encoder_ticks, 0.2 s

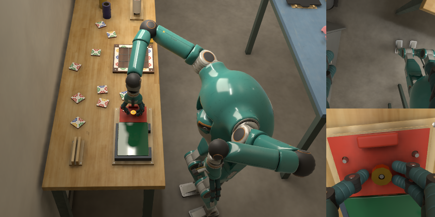R joints 121 70 -100 114 104 -73 -98, 448 -182 59, 0 0 -100, -95 30 0, 32, tips 0 -25 145, 12 24 146, -12 24 146. L joints 59 132 -20 122 -47 91 -62, 298 378 241, 0 0 -100, 0 -100 0, 126, tips 0 75 145, 12 -74 147, -12 -74 147. Torso joints 437. Base. Camera 768 955 1518, -25 -59 -77, -95 31 7
3424,2841,914,3345,3235,1222,938,32,0,-25,145,12,24,146,-12,24,146,2716,3551,1821,3431,1513,3088,1339,126,0,75,145,12,-74,147,-12,-74,147,437,0,0,2048

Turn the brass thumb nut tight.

3407,2841,937,3345,3228,1210,625,32,0,-26,145,12,24,146,-12,24,146,2718,3552,1820,3431,1514,3088,1338,126,0,75,145,12,-74,147,-12,-74,147,437,0,0,2048
